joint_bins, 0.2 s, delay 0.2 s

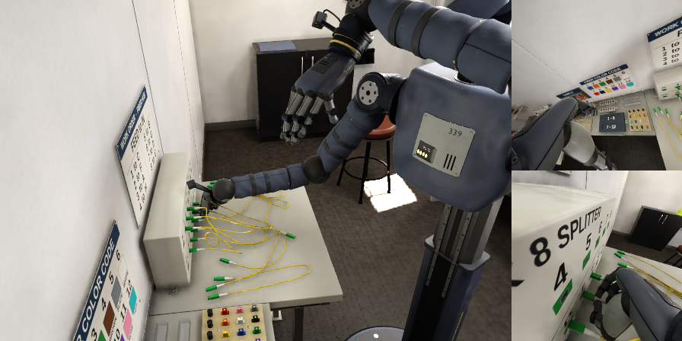R joints 13 26 12 70 -21 -74 114, 481 -618 935, 39 -20 -90, -47 -88 -1, 0, tips 16 38 105, 19 53 108, 7 45 63, -10 42 56, -22 42 51. L joints 129 5 -83 93 92 -97 88, 430 -85 1472, 0 0 -100, -100 0 0, 96, tips 15 12 123, 21 -106 124, 4 -106 125, -13 -107 122, -28 -104 102. Torso joints 912. Base. Camera 863 419 1787, -44 -73 -53, -84 54 -5

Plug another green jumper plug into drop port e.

127 128 128 130 128 127 128 0 127 124 129 128 132 129 128 128 128 128 128 128 128 128 128 128 128 128 128 128 128 128 255 128 128 128 128 128 128 128 128 128 128 128 128 128 128 128 128 128 128 128
